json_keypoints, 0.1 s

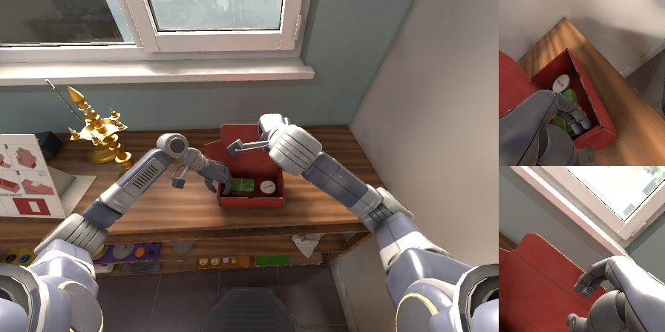R 516 -45 261, 39 3 -92, 92 9 39, 30, tips 15 24 124, 24 70 126, 6 70 125, -10 40 66, -21 39 60. L 470 108 66, 0 3 -100, -3 100 3, 23, tips 15 -28 125, 24 -66 126, 7 -66 125, -10 -40 66, -22 -39 60. Base. Head 0 50. Camera 111 1 632, 64 0 -77, 0 -100 0
{"right": {"points": [469.2, -48.8, 371.7, 493.1, -47.2, 251.5, 539.0, -42.8, 271.1], "thumb": [15.2, 24.5, 124.1], "index": [23.9, 69.6, 125.6], "middle": [6.3, 69.7, 125.1], "ring": [-9.7, 39.8, 66.1], "little": [-21.3, 39.0, 59.5]}, "left": {"points": [470.4, 103.9, 185.7, 469.7, 129.6, 66.5, 471.0, 86.6, 65.0], "thumb": [14.7, -27.7, 124.7], "index": [24.0, -65.6, 125.8], "middle": [6.5, -65.8, 125.0], "ring": [-9.9, -40.1, 66.3], "little": [-21.5, -38.8, 59.9]}, "base": [0.0, 0.0, 0.000], "head": [0.001, 0.872]}

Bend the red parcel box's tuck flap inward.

{"right": {"points": [486.3, -38.9, 390.7, 527.1, -35.5, 275.0, 570.6, -31.6, 301.9], "thumb": [15.3, 23.3, 124.2], "index": [23.7, 69.3, 125.4], "middle": [6.4, 69.4, 125.0], "ring": [-10.2, 40.0, 66.1], "little": [-20.9, 39.0, 59.5]}, "left": {"points": [470.4, 103.8, 186.4, 469.8, 129.6, 67.2, 471.1, 86.5, 65.7], "thumb": [15.0, -27.1, 124.6], "index": [24.0, -65.8, 125.8], "middle": [6.5, -65.9, 124.9], "ring": [-10.7, -40.2, 65.9], "little": [-21.2, -38.8, 59.5]}}
